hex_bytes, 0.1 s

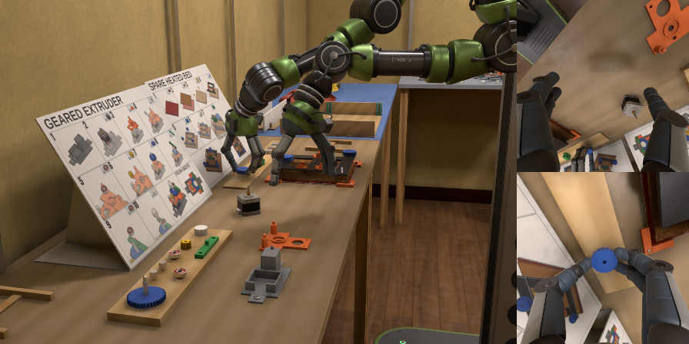R -50 412 1460, 0 100 0, 85 0 -52, 29, tips 0 -23 144, 12 24 146, -12 23 146. L 84 347 1172, 0 100 0, -87 0 -50, 122, tips 0 70 146, 12 -69 147, -12 -69 147. Base. Camera 444, -1 28 96, 100 2 0

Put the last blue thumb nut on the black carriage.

80E86475A7ED80E7E3E3D800800800800800800800800800800800800800800800096800800800800800800800800800800800800
